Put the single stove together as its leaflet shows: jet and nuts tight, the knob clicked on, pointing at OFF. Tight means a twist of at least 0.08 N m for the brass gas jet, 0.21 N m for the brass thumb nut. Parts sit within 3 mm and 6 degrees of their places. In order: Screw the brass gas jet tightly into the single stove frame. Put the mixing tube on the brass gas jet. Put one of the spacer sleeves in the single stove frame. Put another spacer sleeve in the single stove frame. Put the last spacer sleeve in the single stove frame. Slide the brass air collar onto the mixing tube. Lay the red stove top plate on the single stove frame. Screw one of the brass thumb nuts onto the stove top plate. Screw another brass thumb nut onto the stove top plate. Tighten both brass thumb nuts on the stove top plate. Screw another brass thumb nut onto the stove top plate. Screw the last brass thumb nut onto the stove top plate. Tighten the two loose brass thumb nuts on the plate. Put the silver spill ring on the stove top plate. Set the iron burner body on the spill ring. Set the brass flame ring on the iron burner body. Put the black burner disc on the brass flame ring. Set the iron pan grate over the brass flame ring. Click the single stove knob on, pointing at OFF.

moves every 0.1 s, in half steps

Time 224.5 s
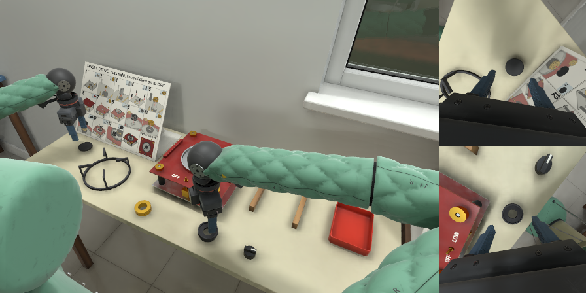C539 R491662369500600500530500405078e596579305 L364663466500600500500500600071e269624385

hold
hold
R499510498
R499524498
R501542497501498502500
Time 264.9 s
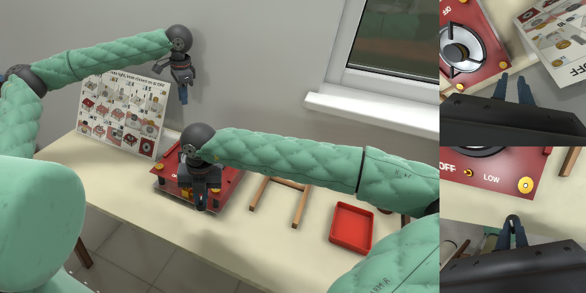C539 R485654378500600500600500505011e592583314 L466627468500600500461500592022e344601449

R470480554502432499500
R473480555502430499500
R476482553503430501500
R476486549500430500500
R478488543500432500500
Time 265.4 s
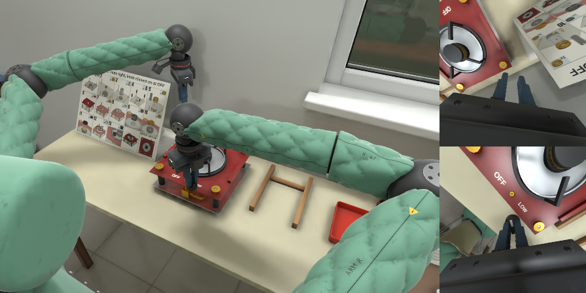C539 R478650391500600500581500559011e584587327 L465627469500600500461500592022e345601449

R481488540502434499500
R482492537503450501500
R484494536501468502500
R486500526500484500500
R492504517
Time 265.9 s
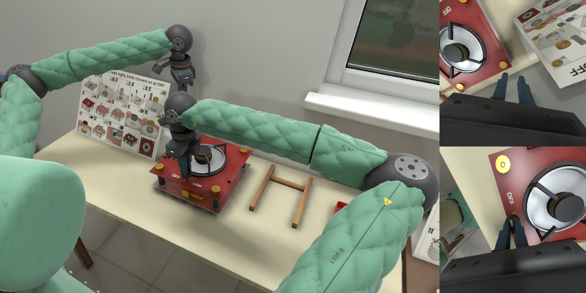C539 R473649403500600500546500589011e578591334 L466627468500600500461500592022e345601449

R496504506
hold
hold
hold
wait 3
R501498497e497502504
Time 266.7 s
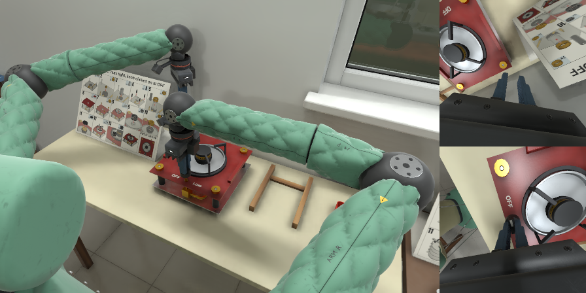C539 R472650404500600500546500589011e578591335 L465627468500600500461500592022e345601449

R499502498
R499506498500502500500
R499510498
R501508497
R500508496
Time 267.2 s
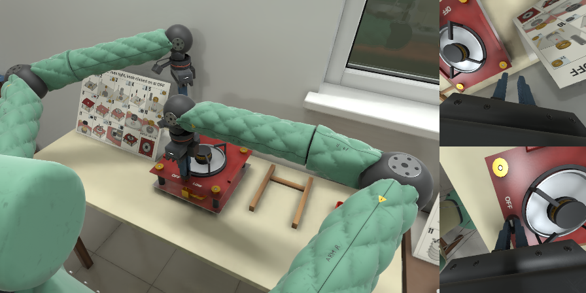C539 R472652404500600500546500589011e578592336 L466627469500600500461500592022e345601449

R500508496
R499510498
R499510498
R499508498
R499508498
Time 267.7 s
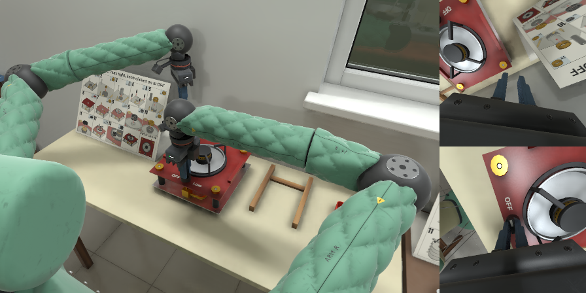C539 R472655404500600500546500589011e578593336 L466627468500600500461500592022e345601449

R499508498
R499510498
R499512498
hold
R501512497
